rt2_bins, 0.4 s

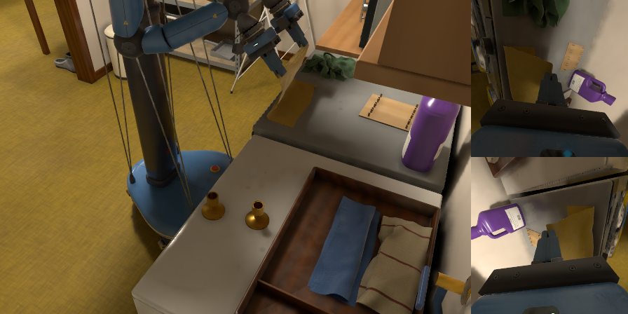R 457 -81 1023, 66 -1 -75, -75 0 -66, 2. L 446 148 1012, 67 -1 -74, 74 -1 67, 2. Base. Camera 800 -1058 1610, -33 66 -67, 89 45 0

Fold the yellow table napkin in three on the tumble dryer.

0 145 129 108 129 130 128 247 147 129 108 128 132 128 247 128 128 128
